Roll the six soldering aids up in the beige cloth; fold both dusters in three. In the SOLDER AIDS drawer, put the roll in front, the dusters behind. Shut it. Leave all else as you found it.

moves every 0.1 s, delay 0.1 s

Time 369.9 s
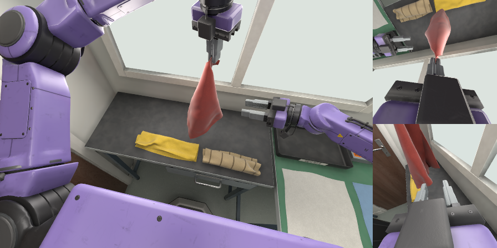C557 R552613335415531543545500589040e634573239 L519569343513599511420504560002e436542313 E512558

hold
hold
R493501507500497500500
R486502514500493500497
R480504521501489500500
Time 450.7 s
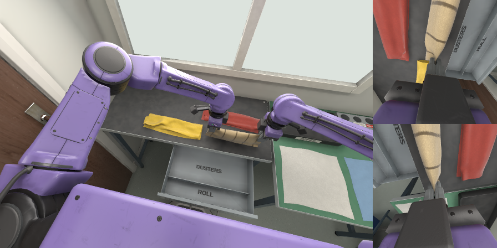C557 R580653323500600499521501598007e627576257 L529653335499600500479500402004e457558317 E512558

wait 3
R498498496e502503496 L497498495e496500501
R496496492501500500500 L495497490
R493495488 L493495487
R492495486 L492495485500499500500
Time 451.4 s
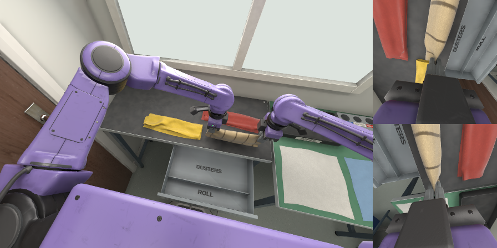C557 R579652321500600500522500598007e628577256 L528652333500600500478500402004e456557317 E512558

R490496483 L490496483
R488498481 L487498480
R485500478 L485499477500500500500
R483500476 L483500475e487490499
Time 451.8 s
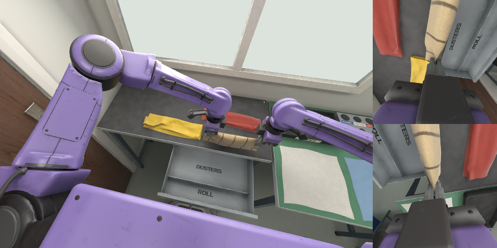C557 R575651315500600500521499598007e629576253 L524652326500600500479500402004e453554317 E512558

R482501474 L482501474
R481501473 L481502474
R481502473 L481502474
R481502474 L481502473
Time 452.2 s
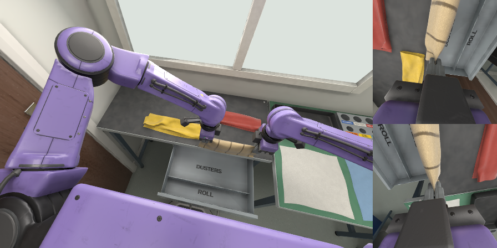C557 R570651307500600501521499598007e630576252 L519652319500600500479500402004e449550316 E512558

R482503474e501505496 L482503473
R482505474 L482504473e491494499
R483508474 L483508474
R484512475 L484512475
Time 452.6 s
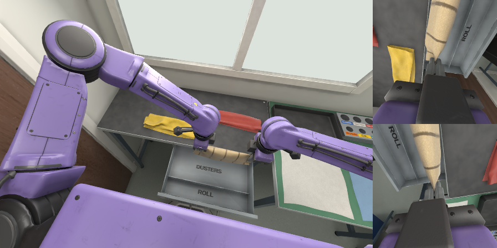C557 R565653299500600501521499598007e630578251 L513654310500600500479500402004e447548316 E512558

R485516476 L485516476
R486518476 L486518476
R487519476 L486519476
R487520476 L487519476
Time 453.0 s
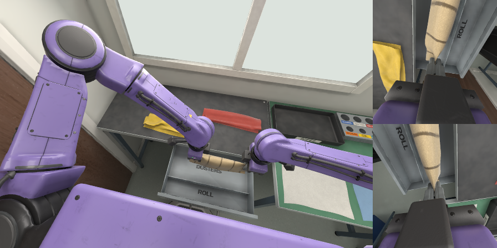C557 R560658292500600500521500598007e630580251 L509659303500600500479500402004e448548316 E512558

R486520476 L487520476e506507502
R486520477 L487520477e505509503
R486520477 L487520477
R487519477 L486520477
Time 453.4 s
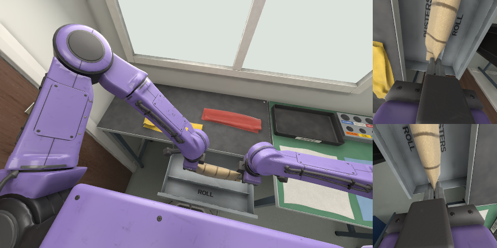C557 R556666283500600500521500598007e629583252 L504666294500600500479500402004e450550316 E512558

R488520477 L488520477
R489519479 L488519478
R491518481 L491518481
R493516484 L493516485
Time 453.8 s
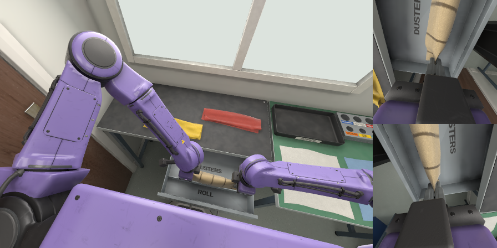C557 R553671277500600500521500598007e627587254 L501671288500600500479500402004e454553317 E512558

R494515486 L495515487
R495514488 L496514488
R496514488e498511498 L496514488
R497513489 L496513488
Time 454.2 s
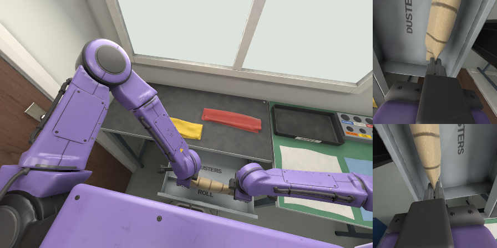C557 R551676273500600500521500598007e627590254 L500676284500600500479500402004e457557317 E512558

R498510491 L497510491
hold
hold
hold
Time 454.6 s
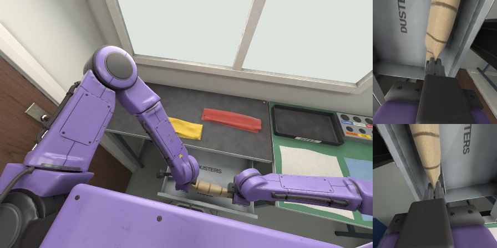C557 R550679271500600500521500598007e626592254 L499679282500600500479500402004e458560317 E512558

hold
hold
hold
hold
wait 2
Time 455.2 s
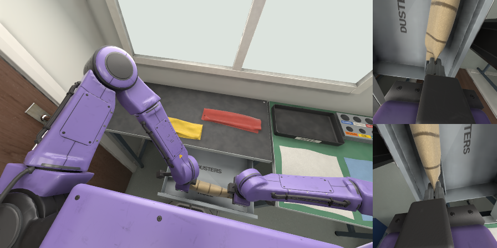C557 R550679271500600500521500598007e626592254 L499679282500600500479500402004e459560317 E512558

hold
R500504500 L500504500e497506502
R500509499 L500509500
R500513499 L499513500
R500514499 L499514499
R500514499 L499514499
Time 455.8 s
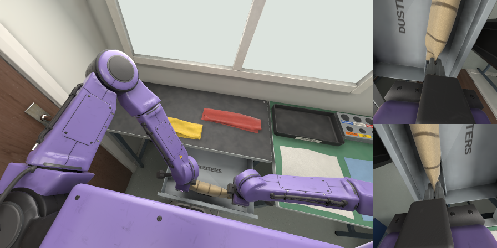C557 R550682271500600500521500598007e626594254 L499682282500600500479500402004e459563318 E512558

R500513498 L500514498
R499513497 L500513497500500499500
R499511495 L499512496
R498511495 L498511495
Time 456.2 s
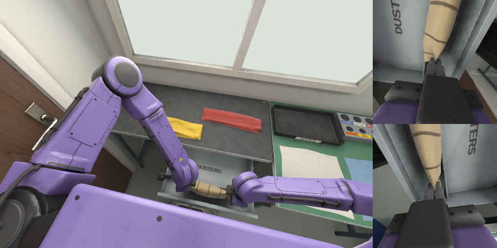C557 R550686270500600500521500598007e625596255 L499686281500600500479500402004e460567318 E512558

R498510494 L498510495
R498510494 L498510494
R499510494 L499510494
R499510494499500500500 L499510494499500500500
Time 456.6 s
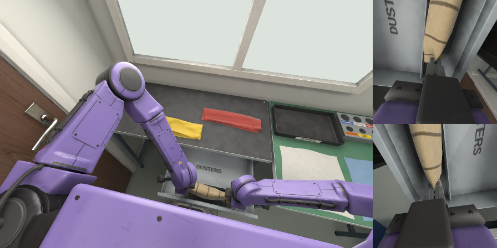C557 R550689268500600500522500598007e624597255 L498690279500600500479500402004e461571318 E512558

R499510495498500501500 L499510495
R499510495 L499510496498500501500
R499510496498500501500e498506498 L499510496497501501500
R499510496498500501500 L499510496
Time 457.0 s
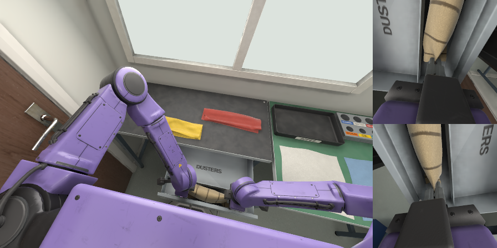C557 R550693267500600498521502598007e623599255 L498693278500600498479498402004e462574318 E512558

R499510497497500501500 L499510496497500500500
R499509497 L499509496
R499508497497500500500 L499509497497500501500
R500508497497500500500 L499508498
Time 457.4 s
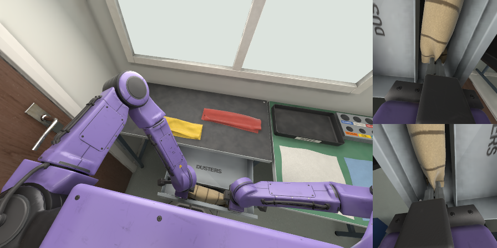C557 R549696266499600496521505598007e622601255 L498696277499600496479496402004e462576318 E512558

R500508497 L499508498497500501500
hold
hold
hold
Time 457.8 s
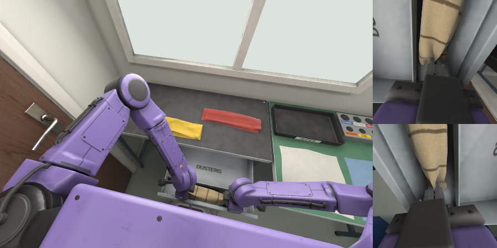C557 R549698265499600494521507597007e622601256 L498698276499600493479493403004e462578318 E512558

L500501500
hold
hold
R500500501499500500506 L500501500500500500510
L500500501500500500509
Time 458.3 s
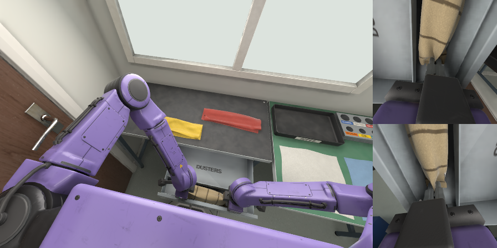C557 R549698265499600494521507597009e622601256 L498698276499600493479493403004e462578318 E512558

hold
R500499501500500501507 L500499501500500501507
R500498501 L500498501
R500497502500500500500 L501497502
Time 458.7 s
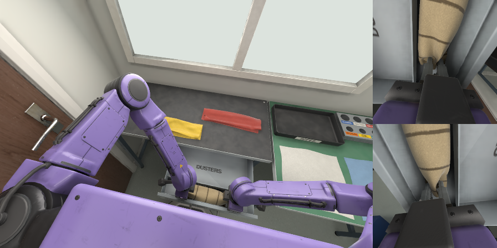C557 R549698265498600493521507597020e622601256 L498698276498600493479493403020e462577318 E512558

R500497502
R500497501 L500498501
R500495501 L500495501e496499501
R500491501500500500503 L500491501e494495502
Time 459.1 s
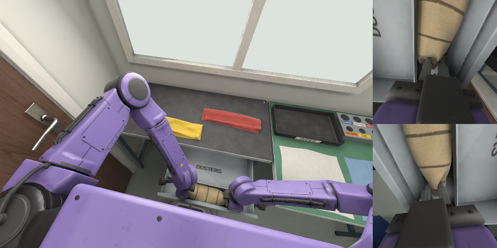C557 R549697266499600493521507597020e622600256 L498697277498600493479493403020e462577318 E512558

R501488501 L500487501e495490502
R500485501 L500485501
R501482501500500500497 L500482502501500500500
R501479503501500500500 L501479502
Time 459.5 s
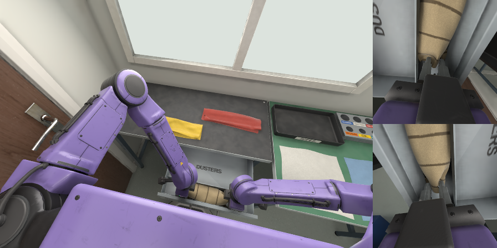C557 R549693266498600493521507597022e623598256 L498693277498600493479493403020e461573318 E512558

R501475503e507490494 L501476503502500499500
R501473504502500500500 L501474503502500499500
R501472504502500499500 L501472503502500499500
R500473503502500499500 L501473503502500500500
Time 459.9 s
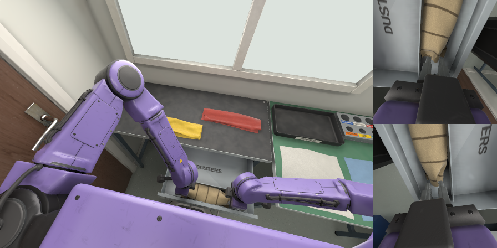C557 R550685267498600494521506598020e625594254 L498686278499600495479495402020e459565318 E512558

R500480503502500499503 L500480503
L500489502501500500500
hold
hold
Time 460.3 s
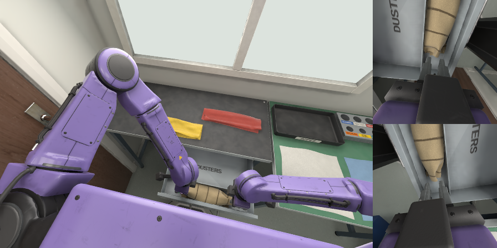C557 R550679268499600496521504598023e626592254 L498679279499600497479497402020e459560318 E512558

hold
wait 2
R502496501502500500528 L497495499504500499531
R503492503505500499540 L495490499507500498540
R505489504507500499540 L493485498511500498540
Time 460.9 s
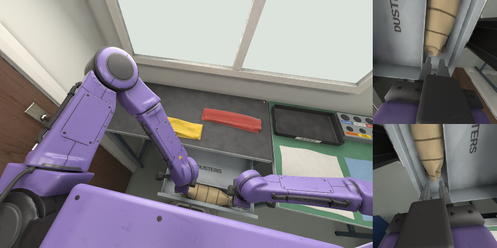C557 R550679268499600497521503598041e627592253 L498679279499600498479498402047e459559317 E512558

R505488504507500498524 L493485498511500497520
R503491503505500499500 L495489498509500498500
R502495502503500499500
hold
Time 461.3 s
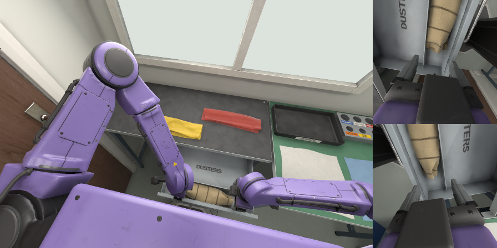C557 R551675270501600504521496598080e628590252 L496675279502600509479510403080e461556316 E512558

L500499500
hold
hold
hold
R492493515499500500493 L493493516499500500492
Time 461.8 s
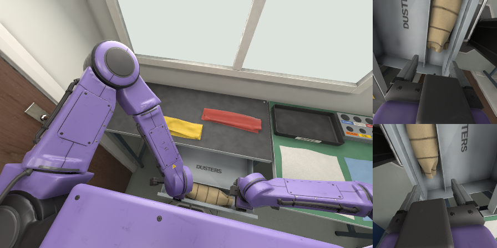C557 R552675270501600505521495598080e628590251 L496674278502599511479511403080e461556316 E512558

R485485531499500500485e488497526 L487486533498500500485e463477501
R479478545 L481479549497500501500e449467499
R476475550499500500493 L478478554496500501493e447466495
R475475551499500500500 L478477555e450468491
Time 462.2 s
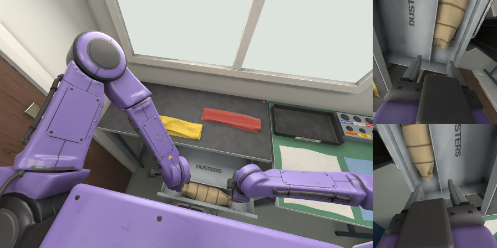C557 R547671278501600504521496598058e623589260 L492670288502600508479509403058e448548316 E512558

R475475550499500501493 L479477554497500500493e452472489
R475476550499500501500 L479477554497500500500e453479488
R474477549499500501500 L477479554497500501500e453487489
R472481548 L474482553497500501500
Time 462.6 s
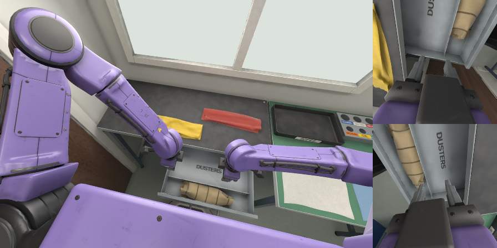C557 R538662296500600502521498598051e615585272 L484662308501600504479505402051e433540312 E512558

R470485547499500500497 L471486550498500501497
R469489544 L468490548498500501500
R468492543e464500528 L466493546
R467493541e463504525 L465494546
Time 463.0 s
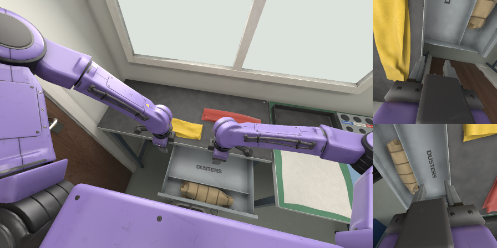C557 R530658309501600501521499598048e605583282 L476658321501600502479502402048e420541309 E512558

R466494542500500501500 L464495545499500500500
R466495541 L464495546
R467495541500500501497 L463496545499500501497e473514493
R467495541 L464495545499500501500
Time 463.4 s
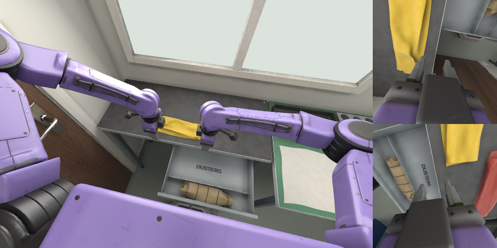C557 R519656322500600500521500598048e592584289 L464657336501600501479501402048e410544306 E512558

R469495540500500500500 L466496542
R477497529 L475497531499500500500
Re482504505
hold
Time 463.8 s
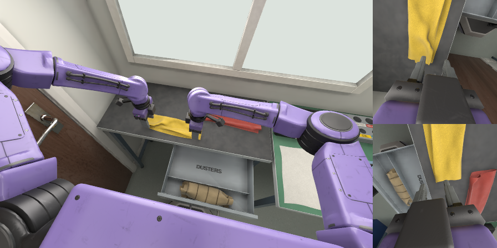C557 R510655334501600500521500598045e581584293 L454656348501600499479499402045e405548305 E512558

L500499501
hold
hold
hold
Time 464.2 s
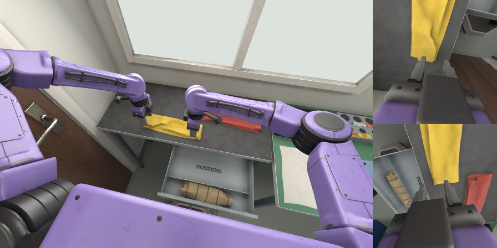C557 R509655334500600500521500598045e581585293 L453655349500600500479500402045e404548305 E512558

R501508500502500500500 L500508502502500500500
R503516499504500500496 L500515503504500500497
R504523498505500499500 L500522504505500499500
R505525499505500499500 L500524504506500499500
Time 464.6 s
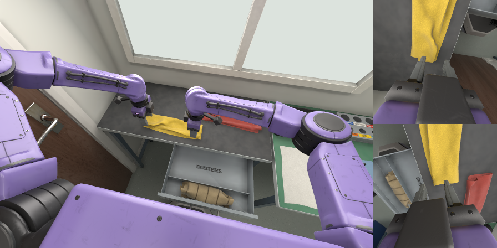C557 R510658334500600503521497598041e582586293 L454658349500600502479502402042e406549306 E512558

R504523499504500499500e502512497 L499522503505500499500
R502519499504500500500 L499519502504500499500
R502515499 L500514501
R501513499 L500512500e502508504
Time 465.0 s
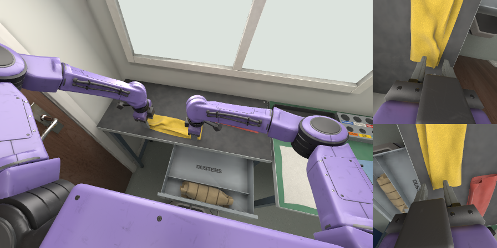C557 R511665334501600507521493597041e582589292 L453665350501600507479507402042e407552308 E512558

R501511500 L500511500e500508503
R500511500 L500511500
R500510500 L500511501
R500510500 L500510501
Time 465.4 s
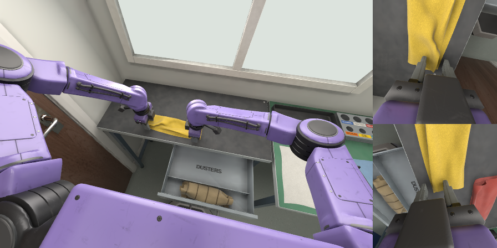C557 R511669334501600508521492597041e582591292 L453669350502600507479507402042e408554309 E512558

R500507500
hold
hold
hold
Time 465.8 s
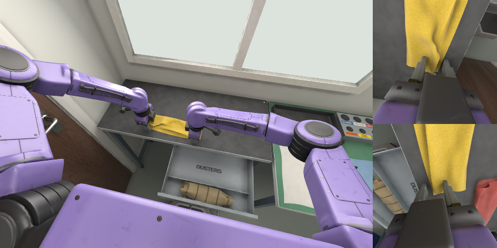C557 R511671334501600508521492597041e581592292 L453671351502600507479508403042e408555310 E512558

R500501500500500499496 L501501500501500500496
R501502500500500499492 L501501501501500500492
R501502501
R502502502501500499489 L501501502501501500496
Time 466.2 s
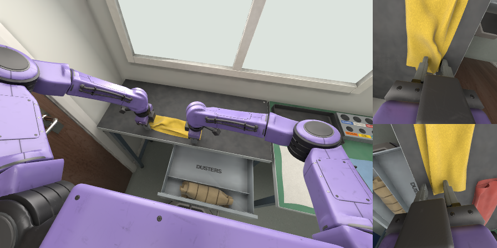C557 R511671334502600508521492597041e581592292 L453671351502600508479508403034e408555310 E512558

L502501503
R502502504502500499491 L501501503501500500496
L501501504502500499500
R501501504502500500496 L501501504502500499496
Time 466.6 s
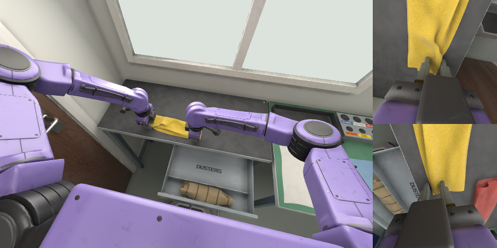C557 R511671335502600509521490597027e581592292 L454671352502600509479509403027e409555310 E512558

R501502505 L501501504502500499500
R501501504502500500496 L501501504502500500497
R501501504502500499500 L501501504502500500500
R501501504502500499496e500504499 L501501504502500500495
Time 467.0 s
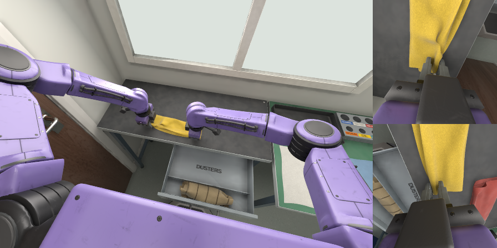C557 R512671336503599511521488597019e581591292 L454671352502599512478512403020e409555310 E512558

R501501504503500499500e501503499 L501501505503500499500
R501502504503500500496 L500501504503500499497
R501501504504500499500 L501501504504500499500
R501501504504501499494 L501501504504500499494
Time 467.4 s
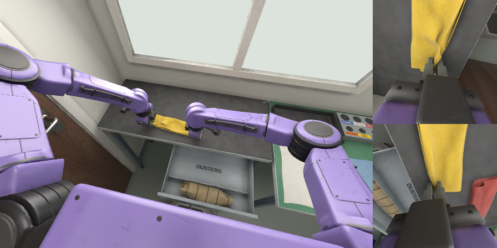C557 R512671336503599514521485597012e581592292 L454671353503599515479515403012e409554310 E512558

R502501505504501499494 L501501505504500499494
R502504507503500499500 L501503506503500499500
hold
hold
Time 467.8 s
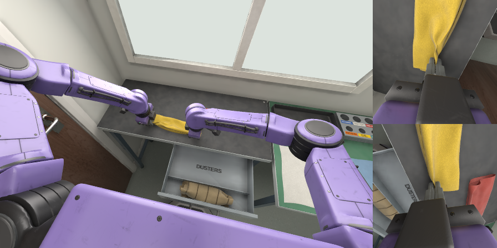C557 R512670338504598518521481596004e581591292 L454670355504598519479519404005e409554310 E512558

R501504502500500500500
hold
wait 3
R502499503499500500500 L500498503499500500500
R502494503498500500500 L501493503498500500500
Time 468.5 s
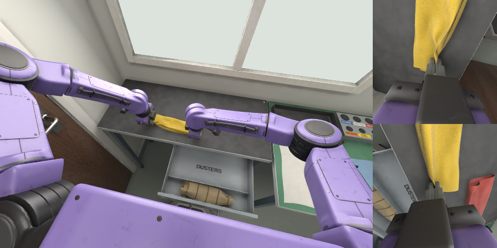C557 R512670338504598518521481596004e581591293 L455670355504598519479519404005e409554310 E512558

R502490504498500501500 L501489503497499500500
R501486503498500501495 L501487502497499501500
R500484501498500501500 L500485501497499501495
R500484501497500501500e501494501 L501484500497500501500
